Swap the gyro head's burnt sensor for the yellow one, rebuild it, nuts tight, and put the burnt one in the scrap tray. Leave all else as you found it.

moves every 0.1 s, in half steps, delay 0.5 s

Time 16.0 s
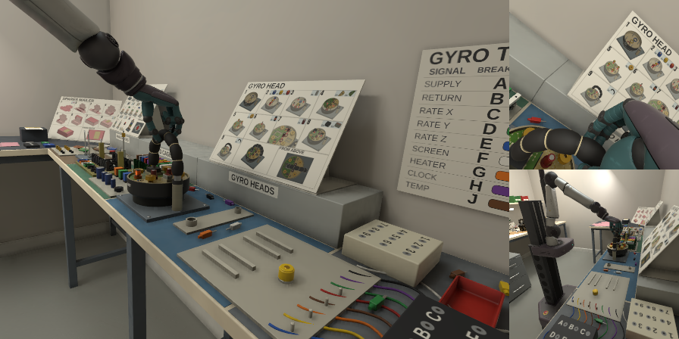C513 R444524438515598514572479566024t515525625i524564626m506564626r490540566l479539560e376432348

Ri496474488r500500497l500500498
hold
Rr500501497l500501498
hold
R500490496
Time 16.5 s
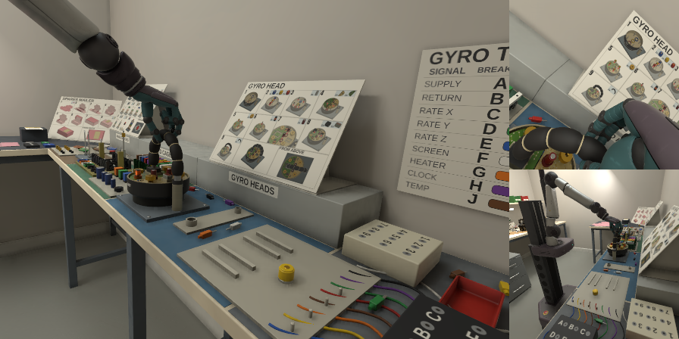C513 R444524438515598514572479566019t515529624i526562625m504563625r490540561l479539555e376432349

R502482496r499501499l500501499
R502476498
R500472496
R498478496m501475486r500501499l500501499
R500480498
R500478498
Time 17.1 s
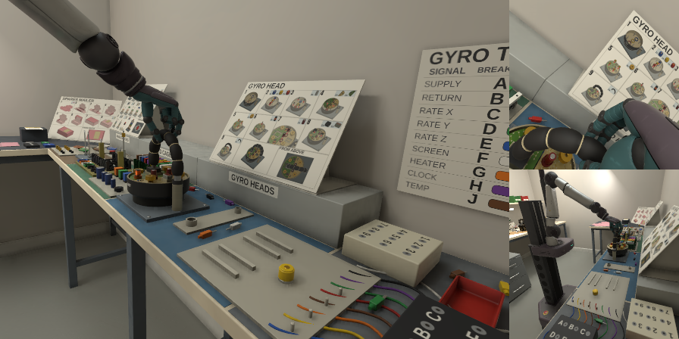C513 R444524438515598514572479566019t515529624i524562625m504563625r491541557l479540552e376432349

R500480498
R500484498
R500492496
hold
hold
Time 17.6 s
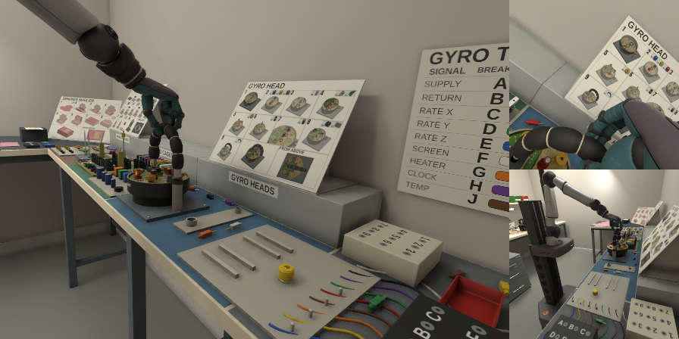C513 R444519438515598514572479566019t515529624i524562625m505563625r490542556l478542551e376431345

hold
R514488490500518500500t506547474i496475489m500477487r500501499
R531480481500538500500t505541480i496479491m500480490
R551480470500562500500t503534486i498482494m500484493
R565488464500578500500t502526491i500486496m501488495
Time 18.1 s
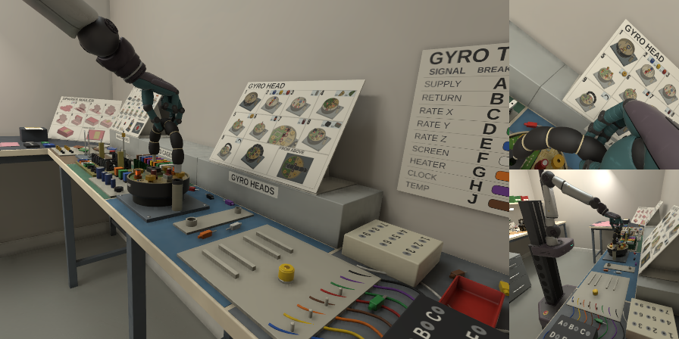C513 R444517438515598514572479566019t515529624i524562625m505563625r490542556l478542551e376431344

R571494460500586500500t501521493i500488496m503490495
R575496458500590498500t500519494i498490496m501491496
R577498458500592498500t500518495i498491497m499492497
R577498458500592498500t501517496i499492498m499493498
R577500458500592500500t501516496i499493498
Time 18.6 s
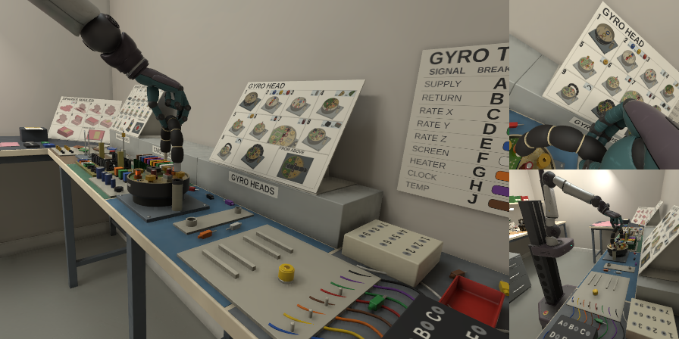C513 R450515435518598510586480546019t515528624i523563626m504563625r490543555l478542551e375431346

R575502458500590500500t502515496
R571508460498590500500
R561522466498584500500t502514496i499493498m500493497
R547556473500562500500
R535588479500536500500
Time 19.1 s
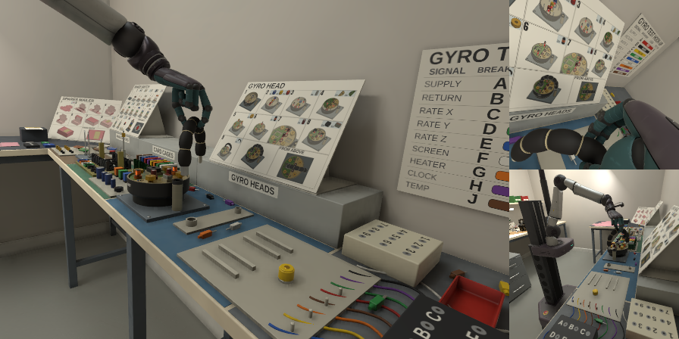C513 R466514426521598497596479482021t514527625i524563625m506563626r490543555l478542551e376436364

R522600483t501514497m500494498
R510592490500506500500i499494498
R502560496
R500528498
hold
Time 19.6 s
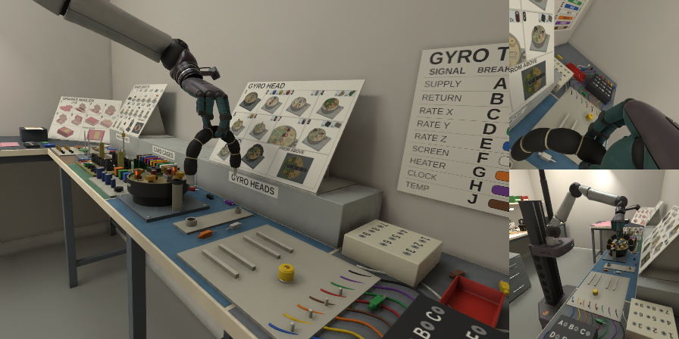C513 R480520418515598485569479431021t515527625i524563625m507563625r490543555l478542551e385449387

hold
hold
R502510496500502504500
R502518496500506506500
R502518496500506506500
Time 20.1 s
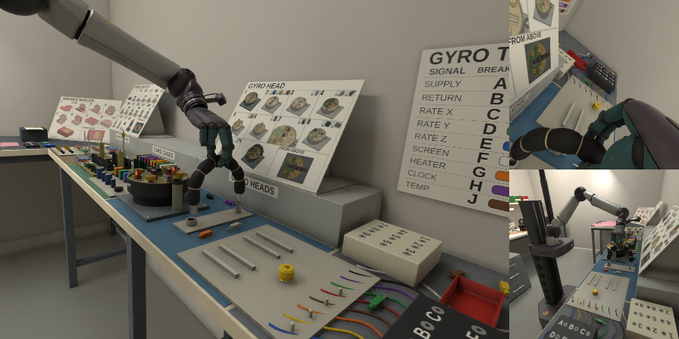C513 R482535417514598484566479428021t515527625i524563625m507563625r490543555l478542551e388456394

hold
hold
hold
R500502496
R500506496
R500510496
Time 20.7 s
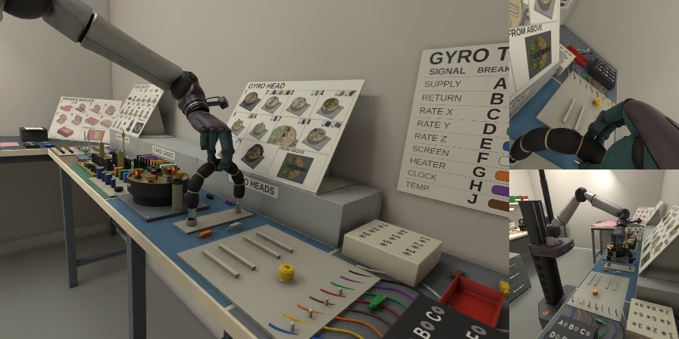C513 R482538417511598484565480426021t515527625i524563625m507563625r490543555l478542551e390457395

R500510498
R500510498t502514497m499494498
R500510496
R500506496
hold
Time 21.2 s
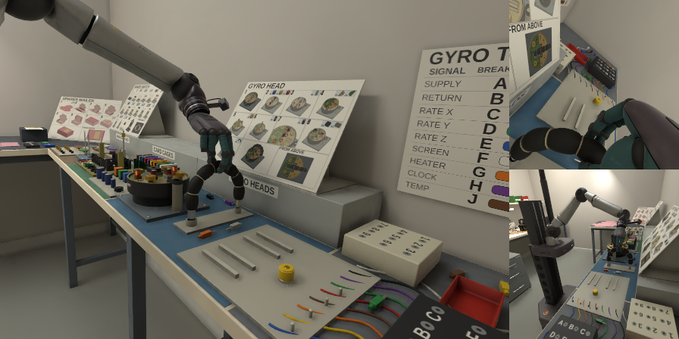C513 R482539417511598484564481426021t515527625i524563625m507563625r490543555l478542551e390457395

hold
R500506498
R500512498t501510497i499495499m500495498
R500512498t500503499i500498499m500498499
Rt500499500i500501500m500501500
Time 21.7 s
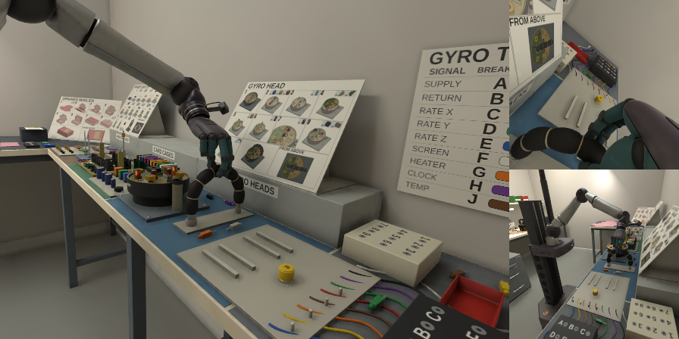C513 R482541417511598484564481426021t515527625i524563625m506563626r490543555l478542551e391458396

Rt500497500i500503500m500504500
Rt500495500i500505500m500505500
Rt500490500i500512500m500512500r500498504l500498504
Rt500493500i500510500m500509500r500499503l500499503
Rt500497500r500498507l501498506
Rr500499504l500500503
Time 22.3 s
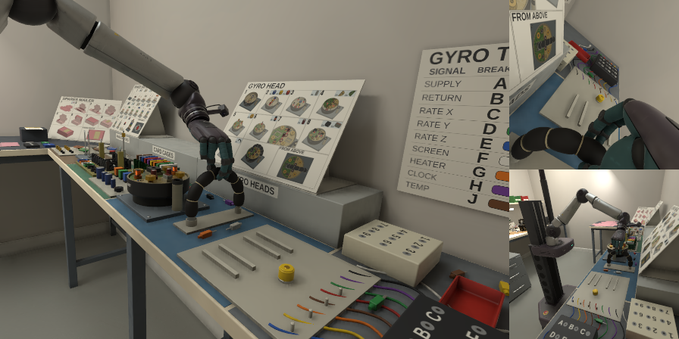C513 R482543417511598484564481426024t515525625i524564625m506564626r490543555l478542551e391459397

Rl500500503
Rr500500502l500500502
hold
Rr500500502
Rr500500502l501500501
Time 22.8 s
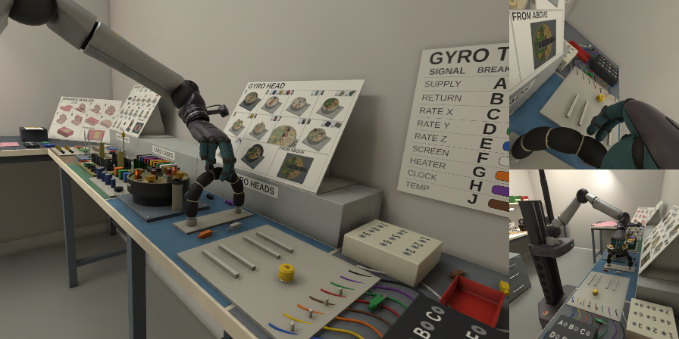C513 R482543417511598484564481426044t515517625i524576625m506576626r490541561l478540556e391459397

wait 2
R500468496r500500501l500499501
R494440498500504500500t500506500i500495500m500495500
R468428507504516500500
R436440516508528504500t500506500i500495500m500494500
R407466527512540504500t500506500i500495500m500494500
R389486531514548506500t500506500i500495500m500494500
R381508533514552506500t500506500i500495500m500494500
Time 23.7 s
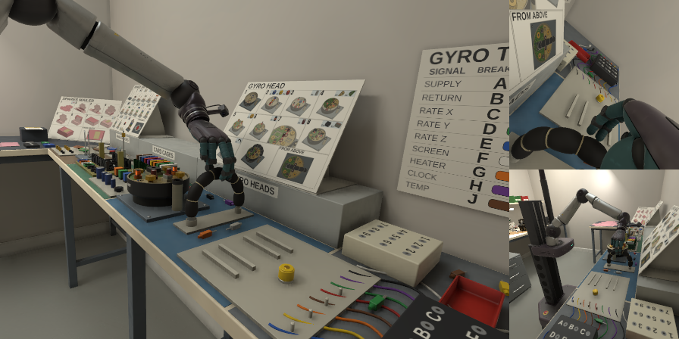C513 R482542417511598484564481426043t515517625i524576625m506576626r490540566l479540559e391459396

R379518534514554506500t500506500i500495500m500494500
R381524531514554506500t500506500i500495500m500494500
R385528529514552506500t500506500i500495500m500494500
R401534525512544506500t500505500i500495500m500495500
R423540520510534504500i500495500
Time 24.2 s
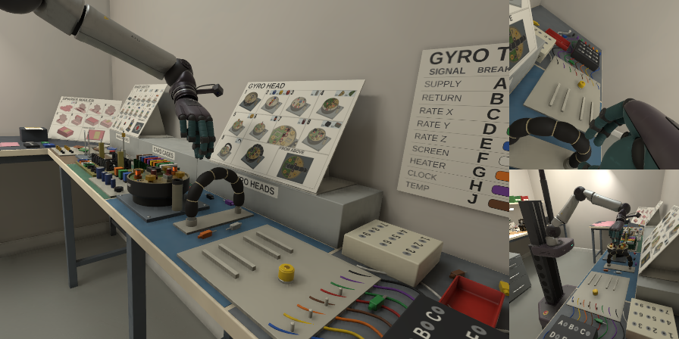C513 R468531421507599488547487413026t515527625i524568625m506567626r490540566l479539560e386455394

R454530509506522504500t500508497i499497499m500496498r500500499l500500499
Rt500501500i500498500m500500499r499500500l501500500
R494504498t500499500i500499500m500501500
R500500498500500500500
hold
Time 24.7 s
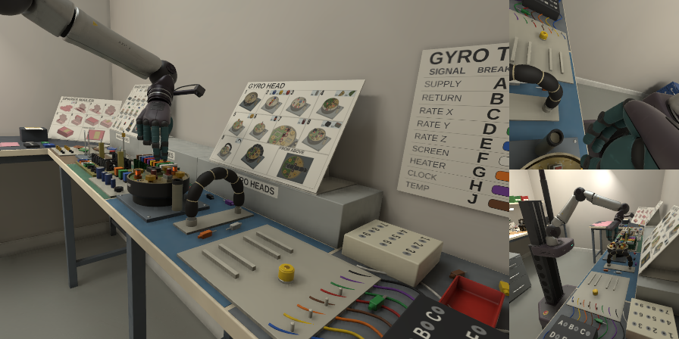C513 R443536429501600498511498401008t515535625i524560625m506558626r490540566l479539560e380456395

R500502498r501500500
R500526498
R500548498500492500500
R500554496500454500500
R500540496500412500500
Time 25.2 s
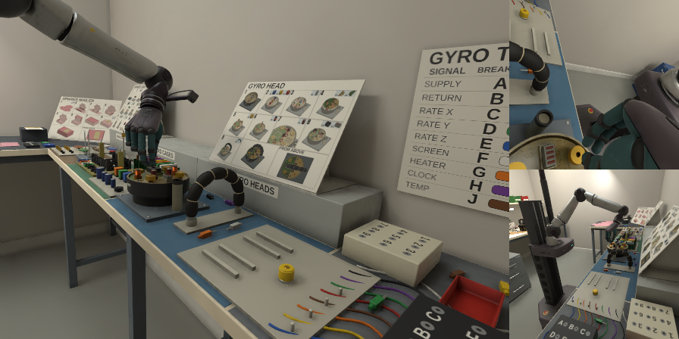C513 R437540430500600500502500400004t515538624i524556625m506556625r490540566l479539560e379457396

R496522498502382500500
R496522500500370500500
R494520500500368502500i501504502
R494520498498366502500t500501500m500503502
R494520498498366502500i502505503m500504503
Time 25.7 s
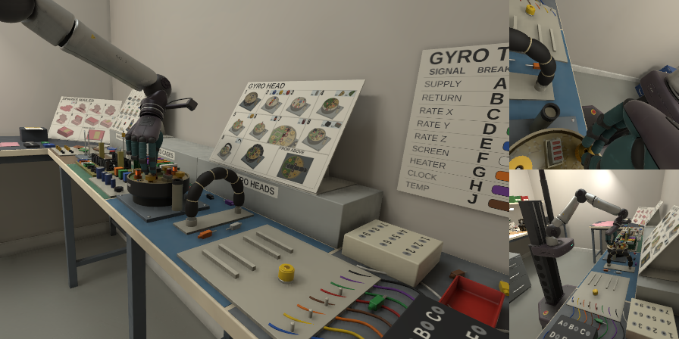C513 R437547430500600500509500400004t515537624i523555625m506556625r491540566l479539560e378458398

R494520496498366500500t500502500i502506503
R494520494500366500500i502508503m501505503
R496518494500372502500i502509503
R496518492498394502500t500503499i502510503m501506503
R498518494498420500500t500502499
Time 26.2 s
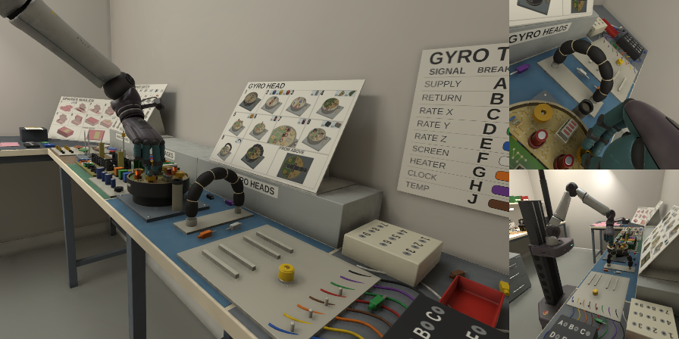C513 R437547430500600501585500448002t515536625i523553624m506554624r491540566l479539560e370445382

R498518494498440500500i502510503m500506503
R500516494498448502500m500506503
R500516494498450502500i503510503m500506503
R502516494498452502500i503510503m501507503
R502516494498456500500i503511503
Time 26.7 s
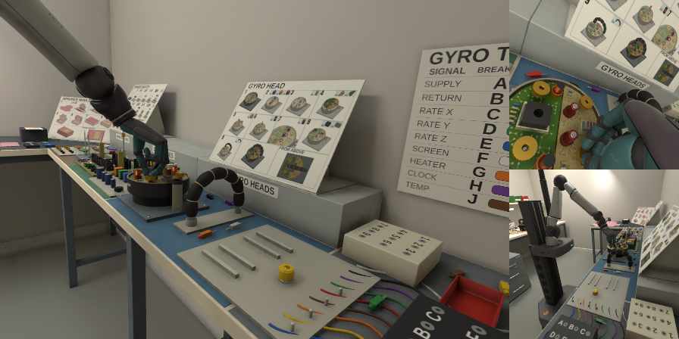C513 R436547430500600501592500540001t515537625i523553625m506554625r491540566l479539560e375435363

R502518494498460500500t500499500e565506470
R502518496498460502500i503511502e569510470
R502518496498460502500m500506502
R502516496498460502500i503511502
R500516496498458502500
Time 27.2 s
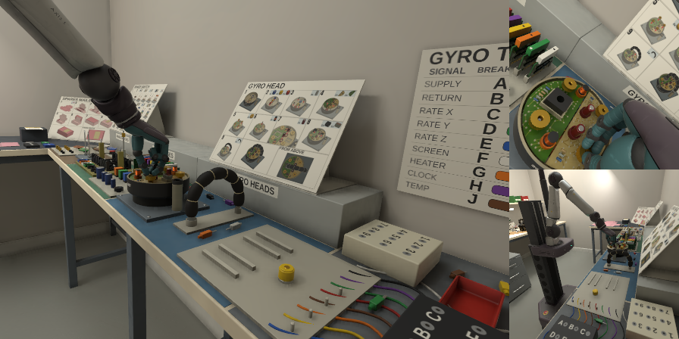C513 R436546430500600501568499573002t515538624i523554625m506556625r491540566l479539560e385433354

R500516496496446502500i502511503e605534449
R500516496498432502500m500506503e622550440
R502516496498420502500i502511504e634566436
R502514496498404504500e646588440
R504514498498386502500e651612458
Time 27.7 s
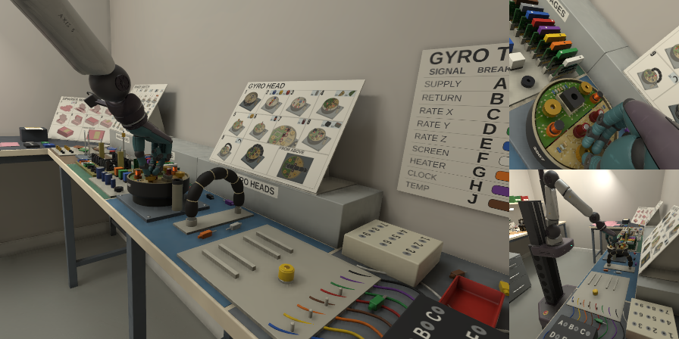C513 R436546429501600501543499590003t515537624i524555624m506556625r491540566l479539560e399435345

R504516498498374502500
R504516498500368502500i503511503
R502516498498366500500m501504502
R500516498498366500500
R500516500498366500500m501502502
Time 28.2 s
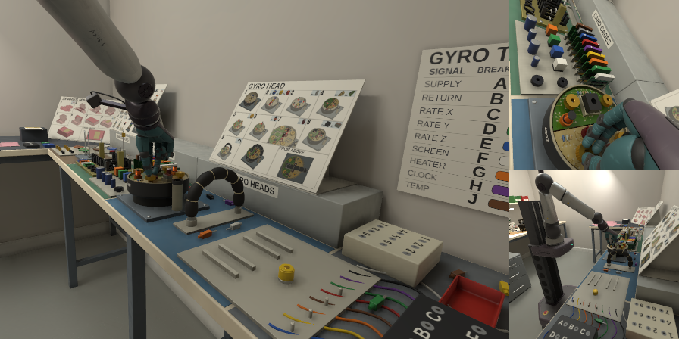C513 R437546429501600500494500600004t515537624i523556625m506557625r491540566l479539560e423445332

R500516498496366500500
R500516498496366498500i502509501m500501501
R498516498496368498500i502508501
R500516496498402498500m500501500
R502514496498446498500i502507502m500501501
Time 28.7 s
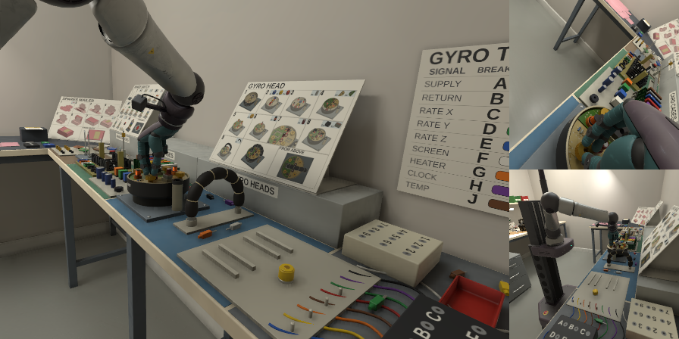C513 R438546430500600501414499551006t515538624i524558626m507559626r491540566l479539560e447469335

Ri502507502
hold
Ri502506502m500501501
R504512494
R504490494
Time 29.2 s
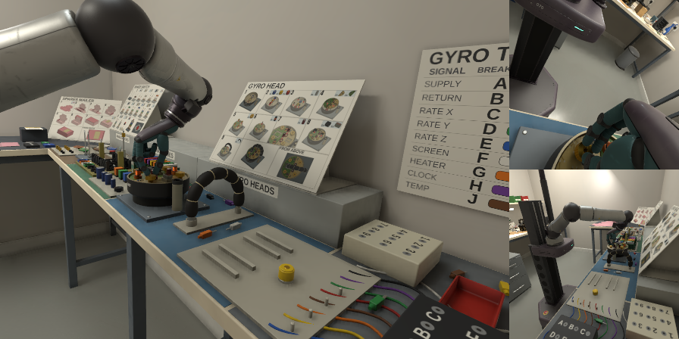C513 R437546431499600501408499460005t515537624i524558625m506557626r491540566l479539560e450481359

R504462494i502506502m500500501
R502454496i501504501
R498464496i499496499m500499499
Ri498494498
Ri499495499m500499499
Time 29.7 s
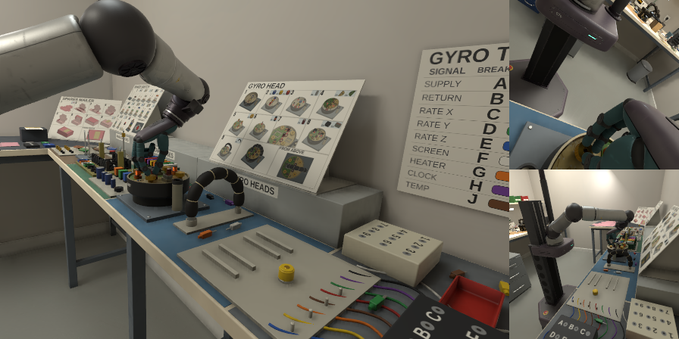C513 R437546431499600501412500452005t515537624i524558626m506557626r491540566l479539560e450482361

Ri499497499
hold
hold
hold
R498500500
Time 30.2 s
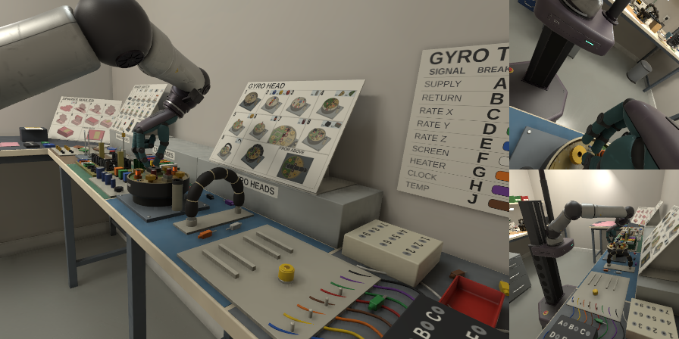C513 R437540430500600500412500453006t515537624i525559626m506557626r491540566l479539560e449479360

hold
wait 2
R500506496500548500500e511498464
R500512494500596500500
R502510492500632500500
R500504492500642500500
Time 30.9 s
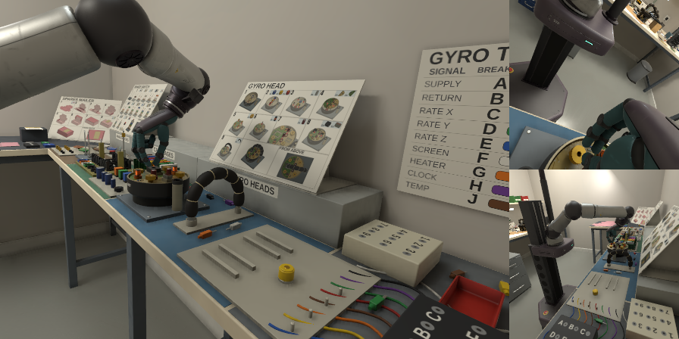C513 R437540430500600500412500453004t515537624i524556625m506556626r491540566l479539560e448479360

R498498494502644500500
R496498496502644500500
R496498496502644500500
R496500498502644500500
R496500498502646500500
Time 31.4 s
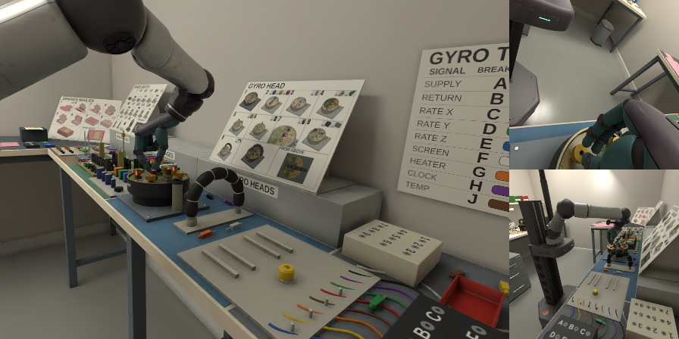C513 R437542430501600499400501505004t515537624i524556625m506556626r491540566l479539560e450476350

R496502498502640500500
R498500498504616498500
R498498498504588498500
R500496498502568498500e397458547
R500496498502560498500
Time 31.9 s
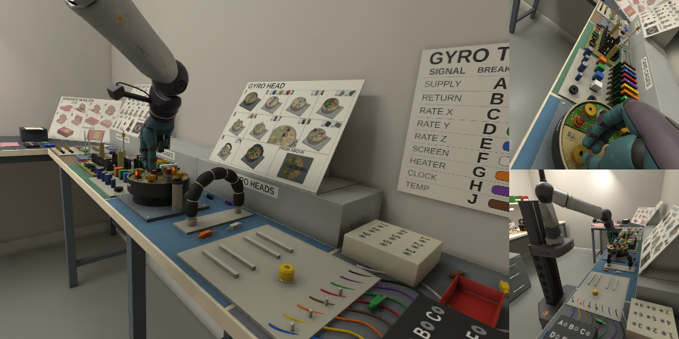C513 R437542429500600498457502590004t515537624i524556625m506556626r491540566l479539560e435455330

R498496498500556498500e415478544
R498496498500554498500
R498496498500554500500e433490538
R500496500502554500500
R500496500502556498500
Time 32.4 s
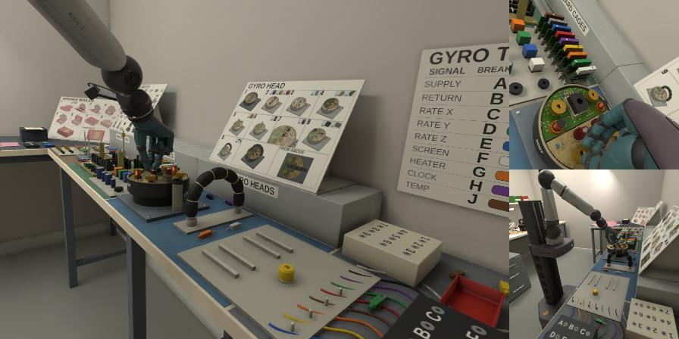C513 R436543429499600499531501595004t515537624i524556625m506556626r491540566l479539560e405436338

R500496498500556498500
R500496500500568498500
R500496500500588500500e487508542
R500498502502606498500
R500498502500622498500
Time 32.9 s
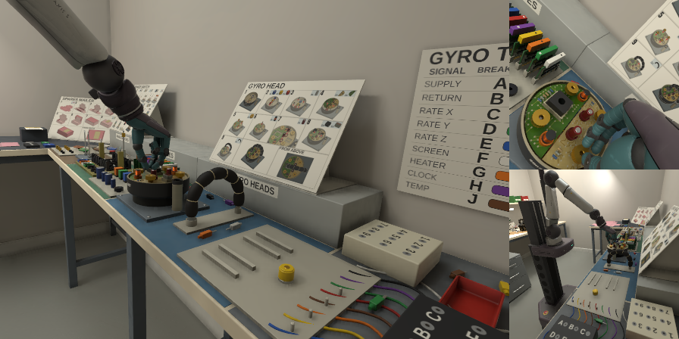C513 R436542429499600500566501575004t515537624i524556625m506556626r491540566l479539560e390433347

R500500502500634498500
R498500502500642500500
R498502500500644500500
R498508498498644502500
R498516498498644504500
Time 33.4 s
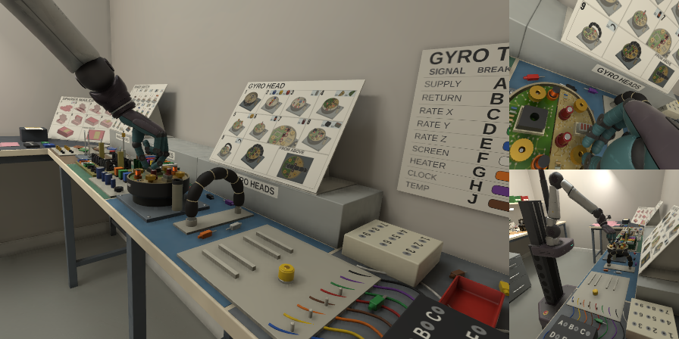C513 R436542430499600500597500524004t515537624i524556625m506556626r491540566l479539560e384434355

R498526498500644504500
R498532498500622504500
R498530498500542504500
R498524498500456504500
R496514498500394502500
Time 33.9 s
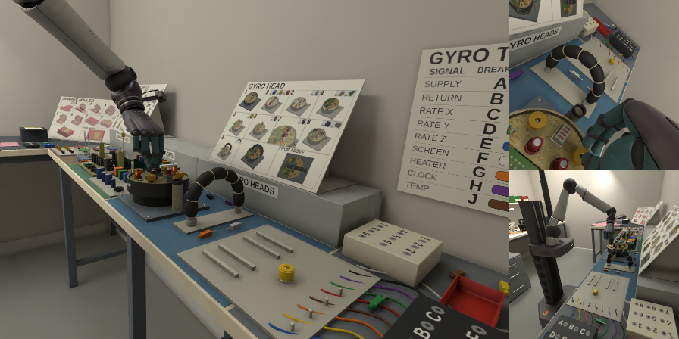C513 R437542430501600501568500427004t515537624i524556625m506556626r491540566l479539560e386442377

R496514498500372502500
R494512498498366502500i501502501m500503501
R494512498498366502500
R494512496498366502500i501504502m500504502
R496512496500366502500t500501500
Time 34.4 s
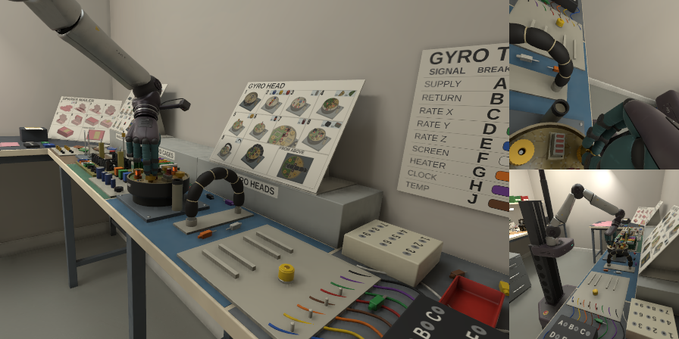C513 R437547430501600500534500406002t515537624i523555625m506555624r491540566l479539560e390451389

R496512494500364502500i501505502e509464410
R496512492498370502500i502506502m501504502e518472417
R496512492498388500500i502507502
R498514492498410500500t500502500i502507502
R498514494498424502500i502507502m500504502
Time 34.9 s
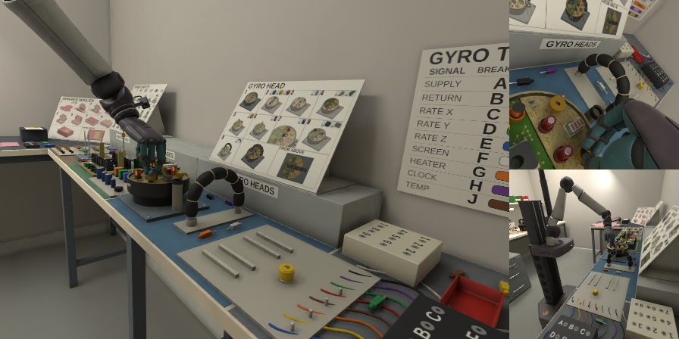C513 R437547430501600500597499477002t515537624i523553624m506555624r491540566l479539560e383440372

R498514494498432502500i502507503
R500514494498438502500i502507503m500504503
R500516494498444502500i502508503
R502516494498450502500m500504502
R500518494498450502500t500499500i502509502e587520455
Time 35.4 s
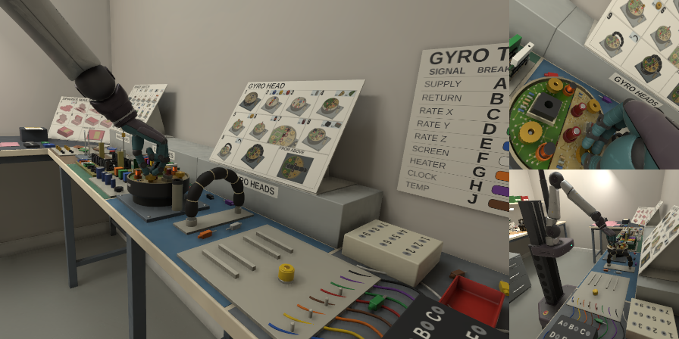C513 R436546430501600500582499557003t515537625i524554625m507556625r491540566l479539560e385434356

R500518494498450502500e593526451
R500518494498440502500e614542439
R500518494498426502500e646566422
R502518494498414504500i502510503m501505502e666596413
R502516494498400502500e678630417
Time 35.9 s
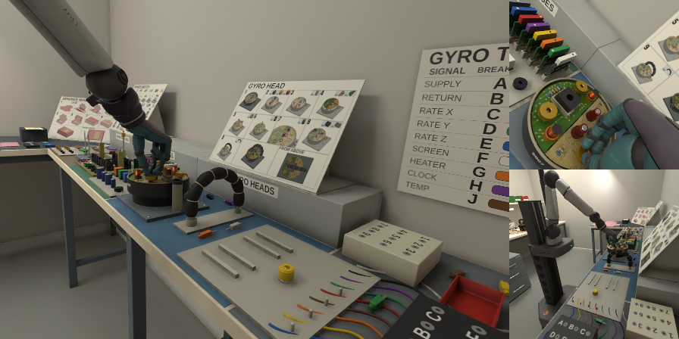C513 R436546430501600500551500586002t515538625i524554625m506556625r491540566l479539560e397434347

R504516494500386502500e670656439
R504516496500376502500i502510503e653668476
R504516498500370502500
R504516498498366500500
R502516500498366500500i502509502
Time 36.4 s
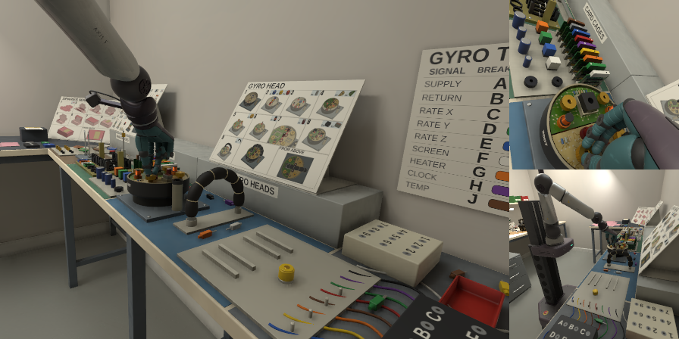C513 R436546430500600500502500600003t515537625i523555625m506556625r491540566l479539560e421444332

R502516500498366500500
R502516500500366500500
R500516500500364500500i502508502m500502501e506560626
R500514500500366500500i502507502e494548622
R500494500498398500500e485522592
